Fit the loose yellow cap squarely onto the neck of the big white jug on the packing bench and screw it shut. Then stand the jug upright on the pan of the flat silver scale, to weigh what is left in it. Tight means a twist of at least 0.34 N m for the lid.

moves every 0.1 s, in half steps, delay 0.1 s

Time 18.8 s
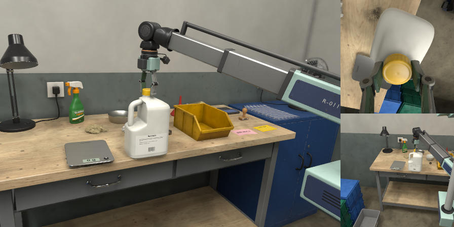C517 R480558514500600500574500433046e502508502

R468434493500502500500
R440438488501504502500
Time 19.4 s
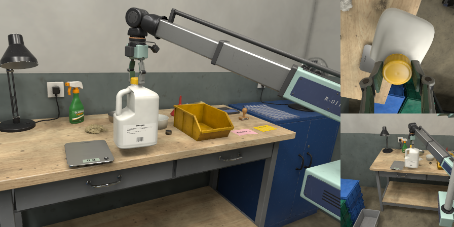C517 R464548511500600500571500430046e486498501

R381494477500512500500
R381494477501512502500
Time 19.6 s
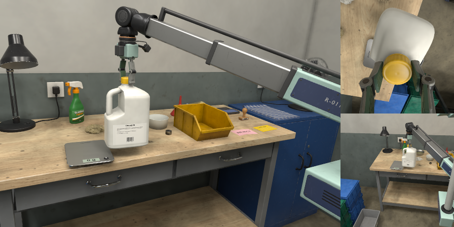C517 R455548509500600500569500427046e477497499

R381494477501510502500
R381492477500510500500
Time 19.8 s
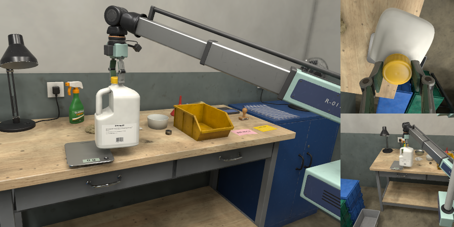C517 R448548508500600500567500426046e472497499

R384492477500510500500
R393494478498510501500
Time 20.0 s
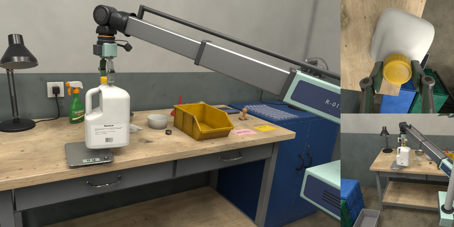C517 R438548506500600500565500424046e463497497

R409504482500508500500
R430514485500506500500
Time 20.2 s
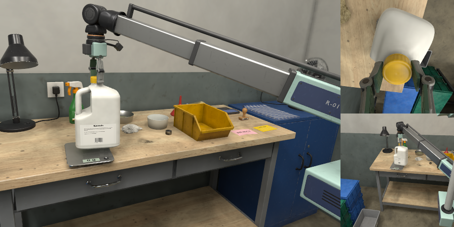C517 R430548504500600500563500422046e454497496

R457522492500504500500
R478526495
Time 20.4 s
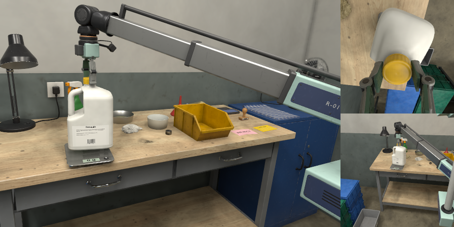C517 R423550503500600500561500421046e446499495

R493522498
R500516497
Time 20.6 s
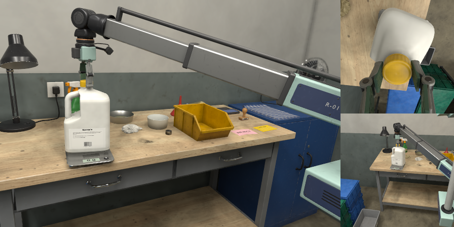C517 R422553503500600500561500421046e445502495

R502508499
hold
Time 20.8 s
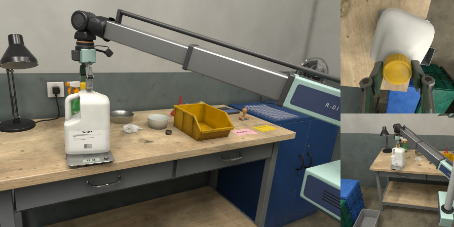C517 R422554503500600500561500421046e445502495

hold
hold
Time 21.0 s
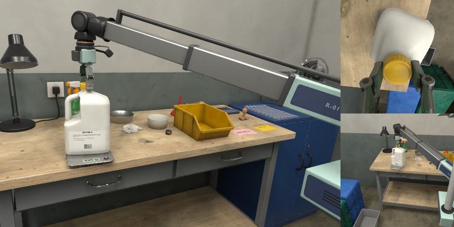C517 R422554503500600500561500421046e445503495

R500506500500500500524
hold
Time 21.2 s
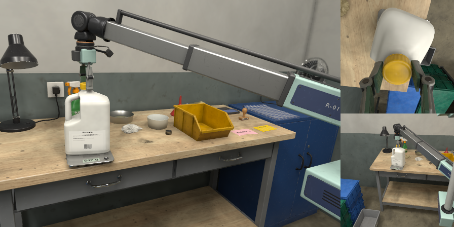C517 R422554503500600500561500421046e445503495

hold
hold
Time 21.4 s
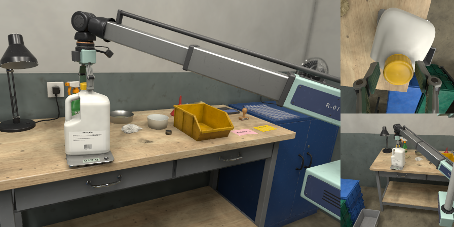C517 R422555503500600500561500421069e445503495

hold
hold
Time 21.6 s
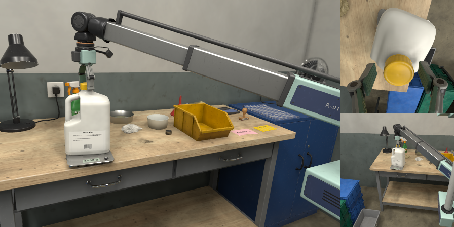C517 R422555503500600500561500421070e445503495

R502486499500500500526
R504460499
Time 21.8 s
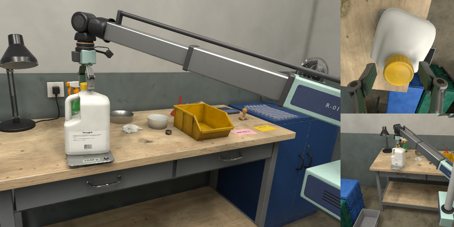C517 R422555503500600500561500421070e445503495

R518432493
R538412486
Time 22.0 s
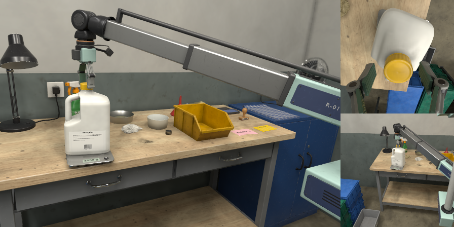C517 R423552503500600500561500421079e446502495

R565410477
R587424469
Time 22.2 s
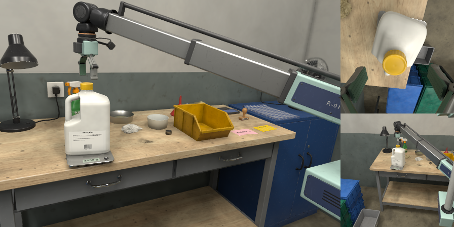C517 R427543501500600500561500421096e450493493

R597444466
R592466467
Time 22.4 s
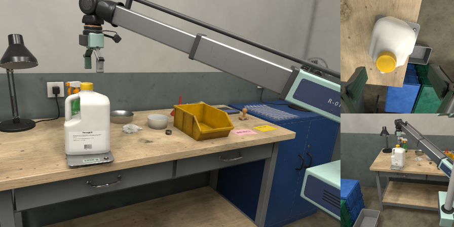C517 R434538499500600500561500421096e457488491

R573480475
R544492484
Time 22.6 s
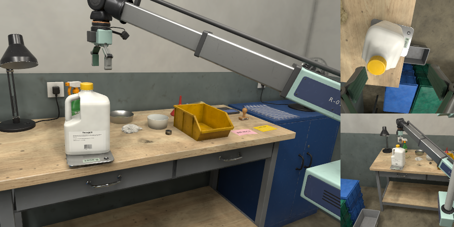C517 R441536496500600500561500421096e464487488

R520498493
hold
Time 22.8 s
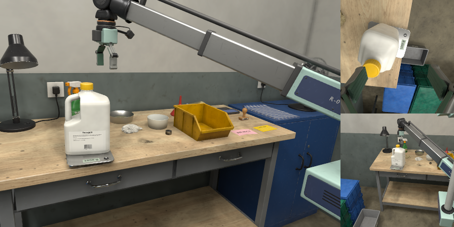C517 R443535495500600500561500421096e466487487

hold
hold
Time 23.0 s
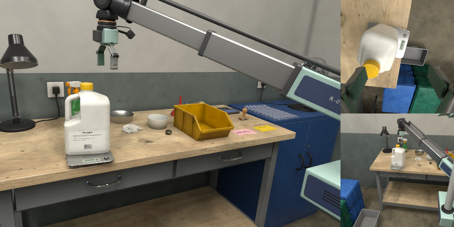C517 R444536495500600500561500421096e466487487

hold
hold
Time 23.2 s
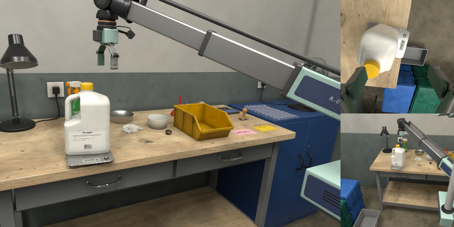C517 R444535495500600500561500421096e466487487

hold
hold
